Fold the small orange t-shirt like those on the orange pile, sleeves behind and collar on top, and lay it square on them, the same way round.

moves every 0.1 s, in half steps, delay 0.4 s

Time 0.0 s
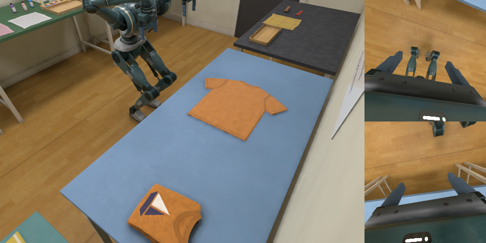C545 R453648587500600500553500585110e379604589 L514643659500600500447500415110e517601732

hold
B501499500
B504496500
B509493499
B514489499
B518486499
B522483499
B526479499
B529476498
B532474498
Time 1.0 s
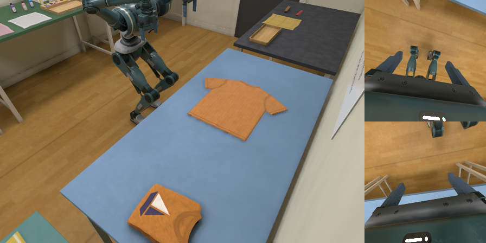C545 R455648583500600500553500585110e381604585 L515643654500600500447500415110e519601728

B536471498
B539469498
B541467498
B543465498
B545463497
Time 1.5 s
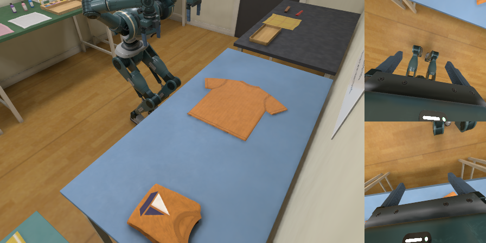C545 R460648565500600500554500584110e386604567 L521643636500600500446500416110e525601710

B546462497
B547462497
B548462497
B548461497
B548461498
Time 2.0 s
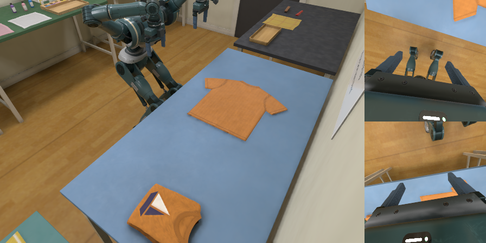C545 R469648537500600500554500584110e394604539 L530643607500600500445500416110e534601681

B547462498
B546464497
B544465497
B542466498
B540467498
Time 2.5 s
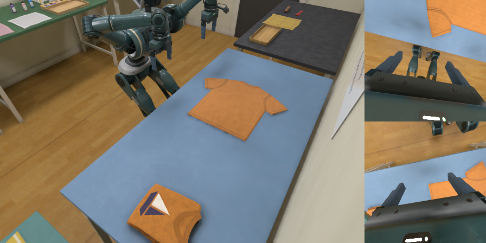C545 R478648504500600500555500583110e404604508 L540643574500600501445500417110e545601648

B538469498
B535472498
B531475498
B528478498
B524481499
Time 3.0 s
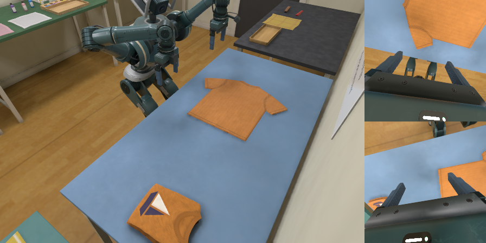C545 R486648475500600500556500583110e412604479 L549643544500600501444500417110e554601618

B520484499
B515487499
B511490499
B507494500
hold
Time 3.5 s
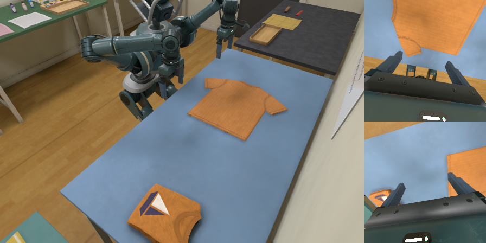C545 R491648454500600500557500582110e417604459 L555643523500600501443500418110e561601596

hold
hold
hold
hold
hold
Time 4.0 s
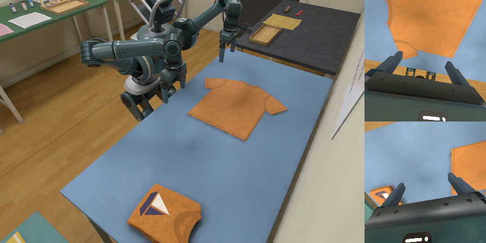C545 R493648447500600500557500582110e419604452 L556643516500600501443500418110e563601589

R498500499
R493498496500502498500
R488498493500504498500
R485496491500506498500e483502504
R481496488500506498500e479502507
R476496487499508496500e473508507
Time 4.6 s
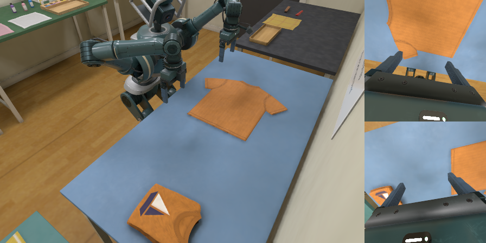C545 R493648447500600500557500582110e419605452 L556643516500600501443500418110e563601590

R473498484500508494500e468514506
R471498485500510494500e466516504
R469498485500510494500e466520504
R467500484500510494500e464524505
R465504484502510493500e462528505
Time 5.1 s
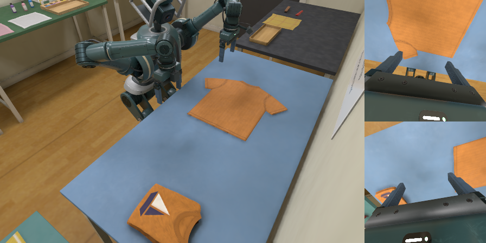C545 R487647444503600499562498578110e413606453 L556643516500600501443500418110e563601590

R466506486504510491500e460532506
R467510490504508491500e462536503
R470512489504508491500e465540501
R474516488506510490500e468546498
R482520486507510488500e474550494
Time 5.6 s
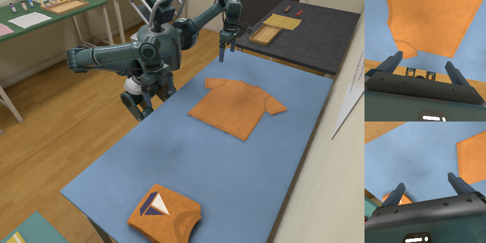C545 R479647440511599500569492572110e403613454 L556643516500600501443500418110e563601590

R490524484507510486500
R499528482507510486500
R510530483509510485500e498560482
R521528484509510485500e505562478
R530528486507508488500e516560473
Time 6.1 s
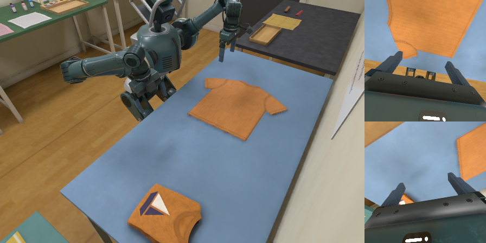C545 R472651437521598504573482566110e394625454 L556643516500600500443500418110e563601590

R539526492505504488500e524552471
R547522497504502491500e531546469
R554516501502500491500
R557510506500498492500e544534470
R561504512497496495500e548522471 Le500498498
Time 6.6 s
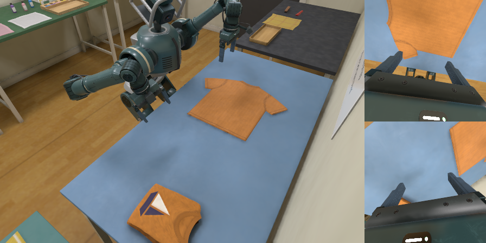C545 R476659433534594509575467557110e394641449 L556643516500600501443500418110e563601590

R563500513495494495500e553510472
R570494515491494496500e559500471 Le498498500
R564494515487494499500e556490476 Le498500500
R550492512484494502500e549484483
R544490510483494504500e544478487
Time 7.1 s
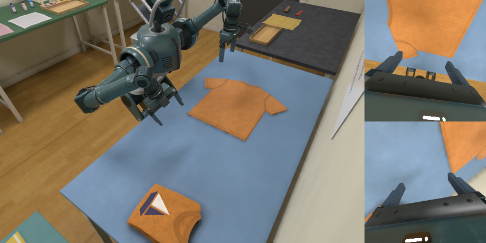C545 R491663433541590510572461558110e404651441 L556643516500600501443500418110e563600590

R539490507481496505500e541472490
R534488506479496505500e535466493
R530486503479496505500e532464496
R525484500478498503500e524468498
R520484499478500503500e523466500
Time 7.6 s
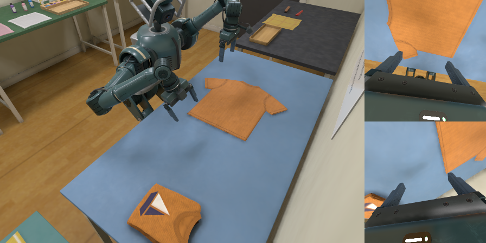C545 R507660437540592500568471567110e419649435 L556643516500600501443500418110e563600590

R518484498479500505500e521462503
R516482498481500505500e519466503
R513482495482502502500e516470504
R509484494482502502500e510470506
R507484494484502502500e508474506
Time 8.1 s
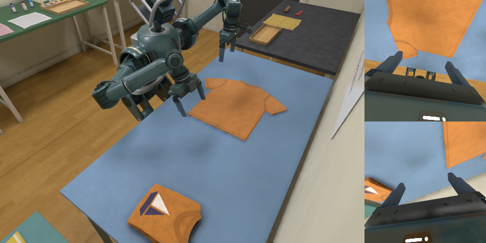C545 R514656437535592482568488572110e427639434 L556643516500600501443500418110e563600590

R505484497486502501500e508476506
R503488495488502501500e505482505
R501490496492502502500e503486503
R501494498494500501500e503488503
R502496500496500501500
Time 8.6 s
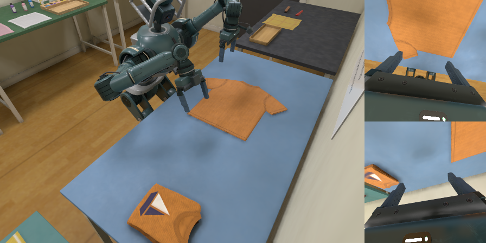C545 R517652436532588466569502572110e431631435 L556643516500600501443500418110e563600590

R500498500
hold
hold
R501506512502506500496 L497508511500500500496
R502514526506512499492 L495516522500500500492
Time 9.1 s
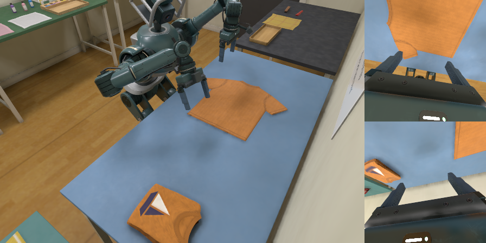C545 R517650435531586460570508571110e432627436 L556643516500600501443500418110e563600590

R504518534506516500500 L495522530
R503520536508518500494 L493524531500500500494
R504524540508520500500 L492526533
R504526542510522499494 L492528535500500500494
R505528544510524499500 L493532537
R503530545510524499493 L491534537500500500493
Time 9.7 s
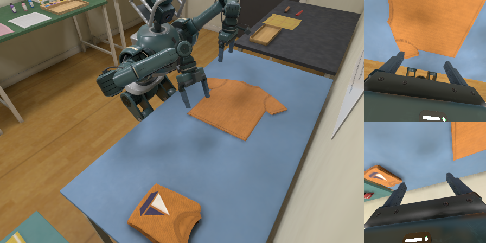C545 R518652440528587461575505566102e435626436 L555646520500600500443500418102e564601594

R503532545510526499500 L489536538
R503534547512528499493 L491538537500500500493
R503534545512528499500e528490505 L490540535
R503536543512528499493 L490542535500500500493
R501538543512528499500 L490544535e504512532
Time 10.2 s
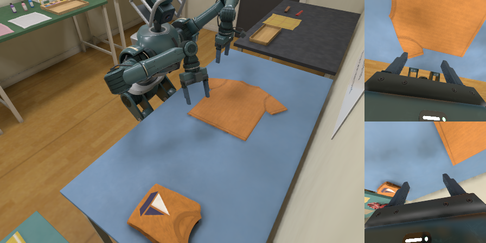C545 R519659451521591463587500549083e442624437 L553655530500600500443500418083e567604603

R500540541512530499492 L490544533500500500492
R500540539514530499500 L490544533
R501540537514530499493 L489546532500500500493
R501542535515530500500 L488546528
R500542533513530501492 L490546527500500502492
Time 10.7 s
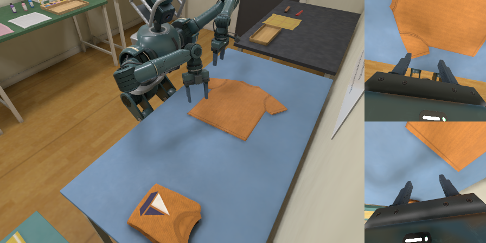C545 R519669464512594469597495523069e451623438 L550666540500600500443500418069e570608612

R499542529512530499500 L492546525e505514513
R499542527512528499494 L491546521500502500494
R498542523512528499500 L490546519
R497540519512528499500 L492544517
R496540517512526499500e501510498 L491542515
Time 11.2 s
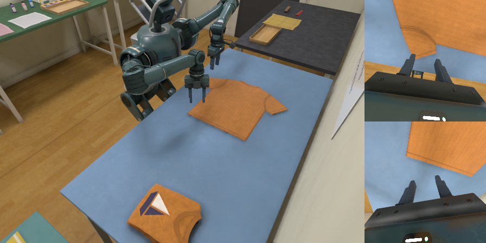C545 R519681473504598478600494494046e458625438 L547678548500600500443500418046e572613619

R496538516510524499500e501514496 L491542513
R497536513510524498500e501518496 L492540510
R497536511510522498500 L494538510
R496532509508520500500 L494534508
R498530507508518500500 L493532506
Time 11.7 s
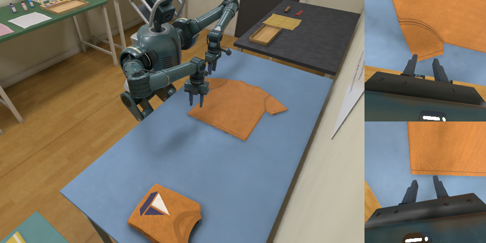C545 R518692480501599489594496467040e461629438 L545691553500600500442500418040e574618620

R497526505506516499500 L495528503e503504487
R497522505506514499500 L495524503
R499514502504508501500 L497514503
hold
R500500500500500500500
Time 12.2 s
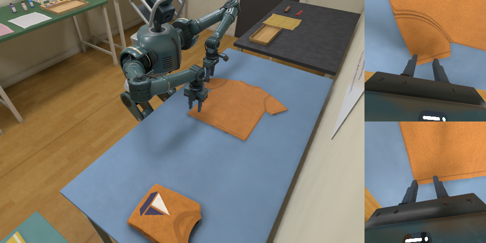C545 R518701483500600497586499448040e461634436 L543701556500600500442500418040e576622619

hold
hold
R500502500 L502502500
R500504500 L500504500
R500506500 L500506500
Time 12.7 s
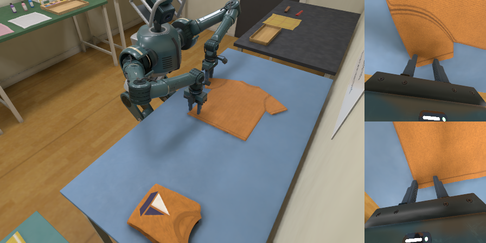C545 R517704483500600500582500443040e460636436 L542704556500600500442500418040e577622617

R500506500 L500506500
R500506500 L500504500
R500506500 L500504500
R500506500 L500506500
R500506500 L500506500
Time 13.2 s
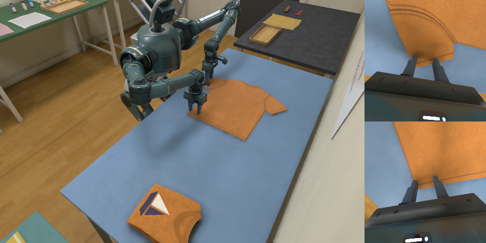C545 R517705483500600500582500443040e461637436 L542705556500600500442500418040e577623617

R500504500 L500504500
R500504500 L500504500
R500506500 L500504500
R500506500 L500504500
R500504500 L500506500
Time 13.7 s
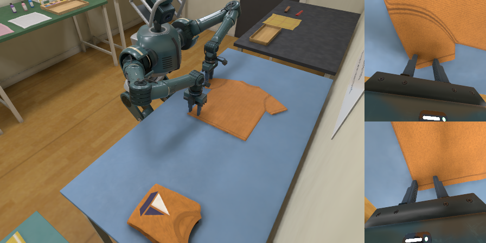C545 R517707483500600500582500443040e461637436 L542707556500600500442500418040e577623617

R500506500 L500506498
L500506498
L500504500
hold
L500504500
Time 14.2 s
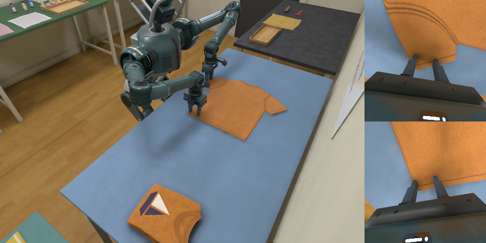C545 R517708483500600500582500443040e461638435 L542708556500600500442500418040e578624616

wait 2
R500504500500500500495 L500504500500500500495
R501504498
R503504497500500500490 L500504500500500500490
R505506497
R505506497500500502495 L500504500502500500490
R505504497
R505504497500500500495 L500504502500500500490
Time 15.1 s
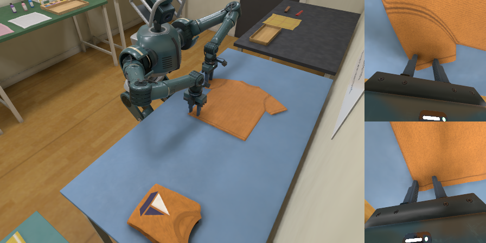C545 R517708483501600500582499443035e461638435 L542708556500600500442500418040e578624616

R505506495 L500504502500500500490
R505506495500500500495 L500506502500500500490
R505504495 L500506500502500500494
R505506497500500502495 L500504502502500500491
R505506497 L500504502500500500496
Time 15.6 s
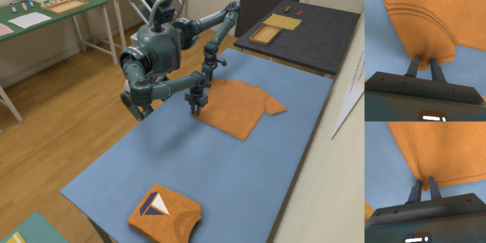C545 R519708482500600500582500443021e462638436 L542708556500600500443500418030e578624615

R503504497500500500497 L500506502500500500497
R505506495 L500506502502500501497
L500504502502500501495
hold
R501504498
